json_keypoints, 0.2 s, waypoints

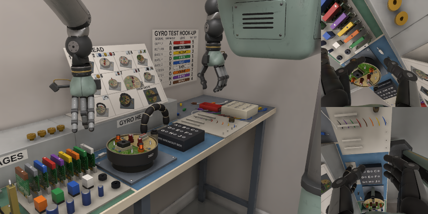R 378 -320 203, -1 -1 -100, -100 4 1, 44, tips 0 -32 145, 23 30 147, 0 30 147, -23 30 147. L 553 175 150, -1 -2 -100, 75 -66 1, 44, tips 0 32 145, 23 -102 129, 0 -30 147, -23 -102 130. Base. Camera -135 651 427, 60 -75 -28, -78 -63 0
{"right": {"points": [378.4, -319.9, 322.9, 409.7, -321.7, 202.7, 345.8, -319.3, 203.1], "thumb": [0.0, -31.8, 145.1], "index": [23.0, 30.1, 146.6], "middle": [0.0, 29.8, 146.8], "ring": [-23.0, 30.2, 146.6]}, "left": {"points": [553.2, 177.7, 269.7, 576.5, 154.1, 150.0, 528.7, 196.4, 149.4], "thumb": [0.0, 31.7, 144.9], "index": [23.0, -102.1, 129.2], "middle": [0.0, -29.8, 146.6], "ring": [-23.0, -102.0, 129.8]}, "base": [0.0, 0.0, 0.000]}

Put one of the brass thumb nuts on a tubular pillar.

{"right": {"points": [377.8, -321.4, 323.4, 409.3, -323.2, 203.3, 345.7, -320.2, 203.5], "thumb": [0.0, -31.2, 144.9], "index": [23.0, 29.9, 145.8], "middle": [0.0, 30.7, 146.8], "ring": [-23.0, 29.9, 145.7]}, "left": {"points": [637.2, 206.9, 279.7, 669.5, 201.1, 159.9, 605.6, 209.4, 159.6], "thumb": [0.0, 32.5, 144.8], "index": [23.0, -103.0, 128.9], "middle": [0.0, -30.0, 146.1], "ring": [-23.0, -103.5, 128.5]}, "base": [-0.1, -0.3, 0.000]}
